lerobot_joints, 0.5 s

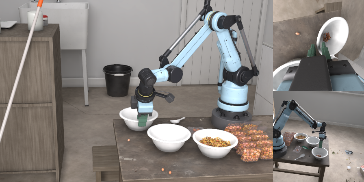R joints -25 32 132 -24 101 23, 379 84 63, 0 -44 -90, 0 -90 44, 23. Camera 564 1317 597, -12 -94 -32, -99 12 3
{"j1.pos": -25.2, "j2.pos": 32.1, "j3.pos": 131.8, "j4.pos": -24.0, "j5.pos": 100.8, "j6.pos": 22.9, "grip.pos": 25}

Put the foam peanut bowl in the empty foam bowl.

{"j1.pos": -25.1, "j2.pos": 32.0, "j3.pos": 131.7, "j4.pos": -24.0, "j5.pos": 100.8, "j6.pos": 22.8, "grip.pos": 10}
